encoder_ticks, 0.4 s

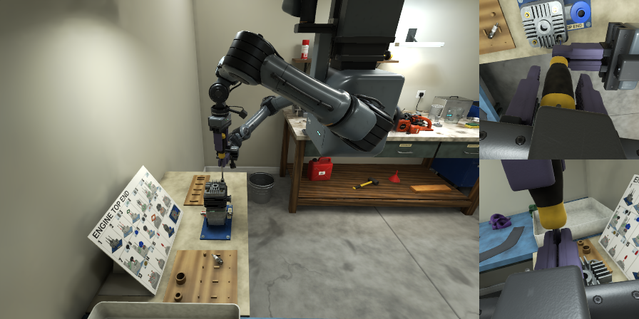R joints 44 57 -78 113 -1 26 53, 434 -32 306, 18 98 0, 98 -18 0, 6. L joints 119 4 -106 96 -73 28 161, 434 -31 386, 0 0 -100, -35 -94 0, 44. Torso joints 721. Base. Camera 354 832 772, 1 -89 -46, -100 -1 0
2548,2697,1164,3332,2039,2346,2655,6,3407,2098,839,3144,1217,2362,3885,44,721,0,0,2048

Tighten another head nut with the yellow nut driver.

2547,2697,1164,3332,2039,2347,2656,4,3375,2104,876,3134,1172,2337,4010,39,721,0,0,2048
